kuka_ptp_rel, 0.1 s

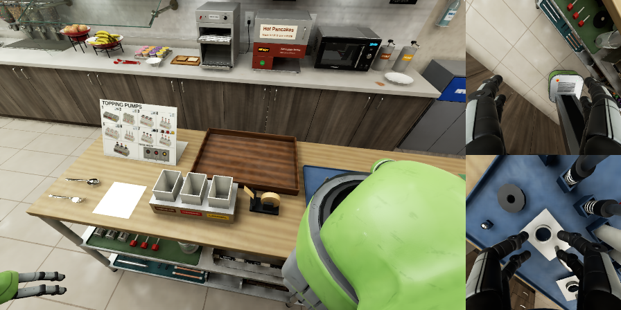R joints 81 13 24 71 126 139 129, 151 -663 77, 0 0 -100, 10 -99 0, 45, tips 18 -31 147, 18 30 147, -18 30 147, -18 -30 147. L joints 17 -19 85 48 64 -153 137, 470 317 189, 0 0 -100, 0 -100 0, 126, tips 18 74 147, 18 -74 147, -18 -74 147, -18 74 147. Torso joints 834. Base. Head -35 45. Camera 99 -48 804, 58 -41 -71, -57 -82 0

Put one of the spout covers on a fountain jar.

R: PTP_REL {A1 0.00, A2 0.40, A3 -1.44, A4 -0.34, A5 1.62, A6 -2.42, A7 1.62}
R: GRIP(45.5)
